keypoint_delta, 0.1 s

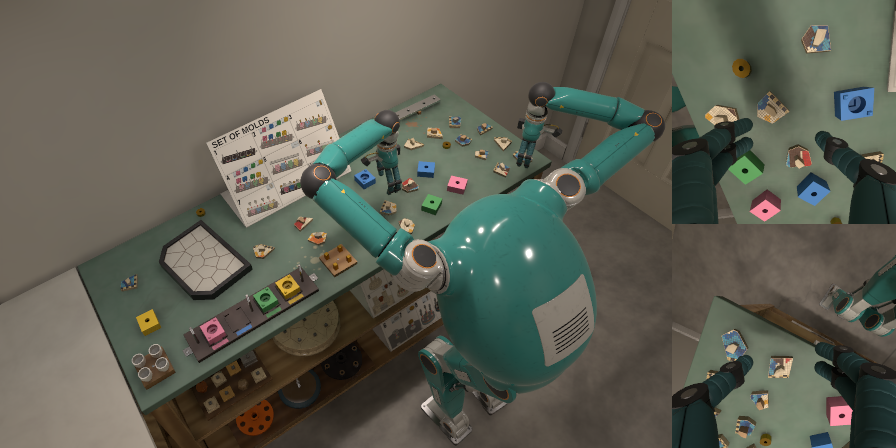R 523 1245 1303, 1 100 0, -42 0 -91, 67, tips 0 -43 145, 12 42 147, -12 42 147. L 70 1243 1216, 0 100 0, -36 -1 93, 68, tips 0 43 145, 12 -42 147, -12 -42 147. Base. Camera 1354, -6 76 64, 100 7 0

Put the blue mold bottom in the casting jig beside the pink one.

R500500500502500504498500496t500500500i500500500m500500500 L491505513497500503505500497t500501500i500500500m500500500 B500500500
